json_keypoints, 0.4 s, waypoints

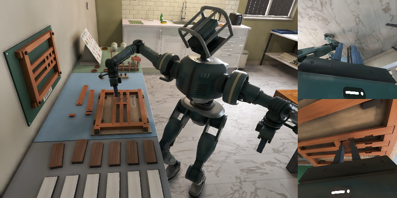R 278 -450 73, 4 22 -97, -71 -68 -18, 21. L 259 418 132, 0 0 -100, 100 -5 0, 28. Base. Camera 1062 399 712, -69 -51 -50, -62 79 5
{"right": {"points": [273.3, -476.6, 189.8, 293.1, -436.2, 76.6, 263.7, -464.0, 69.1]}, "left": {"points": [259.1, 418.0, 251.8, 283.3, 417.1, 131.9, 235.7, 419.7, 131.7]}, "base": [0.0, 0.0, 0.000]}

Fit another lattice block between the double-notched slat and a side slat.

{"right": {"points": [261.1, -477.7, 173.2, 277.6, -438.3, 59.9, 255.0, -460.2, 53.5]}, "left": {"points": [259.3, 417.9, 251.4, 283.5, 416.9, 131.4, 235.8, 419.5, 131.3]}}
